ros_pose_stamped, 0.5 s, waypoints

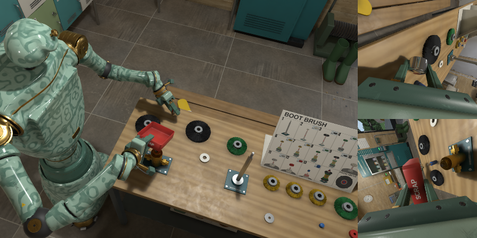R 509 -1 1036, 14 86 -49, -8 -48 -87, 34. L 519 316 837, 68 -20 -71, 58 -45 68, 43. Base. Camera 741 -520 1994, -13 56 -82, 95 31 6
right_pose: {position: {x: 0.5086, y: -0.0012, z: 1.0356}, orientation: {x: -0.860, y: 0.067, z: -0.040, w: 0.504}}
right_gripper: {position: 0.0340}
left_pose: {position: {x: 0.5187, y: 0.3156, z: 0.8371}, orientation: {x: 0.807, y: 0.450, z: 0.268, w: 0.272}}
left_gripper: {position: 0.0429}
base: {forward: 0.0000, left: 0.0000, turn_left: 0.000}

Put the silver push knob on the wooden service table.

right_pose: {position: {x: 0.5085, y: -0.0011, z: 1.0360}, orientation: {x: -0.860, y: 0.067, z: -0.040, w: 0.505}}
right_gripper: {position: 0.0248}
left_pose: {position: {x: 0.5146, y: 0.3118, z: 0.8346}, orientation: {x: 0.559, y: 0.743, z: 0.107, w: 0.352}}
left_gripper: {position: 0.0329}
base: {forward: 0.0001, left: -0.0001, turn_left: 0.000}
